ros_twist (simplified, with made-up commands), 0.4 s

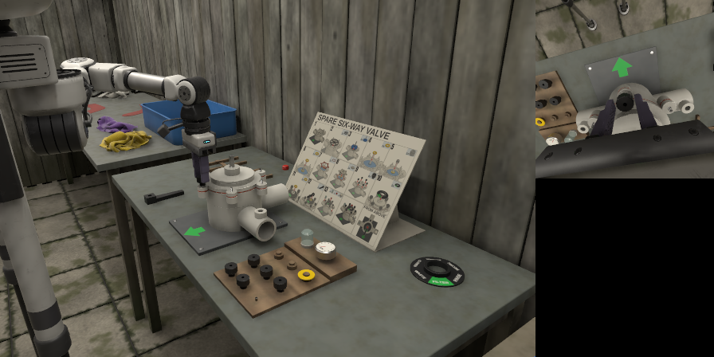R 562 -1 928, 0 0 -100, 15 99 0, 34. Base. Camera 50 -892 1310, 60 72 -37, 76 -65 -3

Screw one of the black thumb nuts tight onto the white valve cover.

twist: {linear: {x: 0.000, y: 0.000, z: 0.000}, angular: {x: 0.00, y: 0.00, z: 2.09}}
gripper: {position: 0.034}
cmd_vel: {linear: {x: 0.000, y: 0.000}, angular: {z: 0.000}}
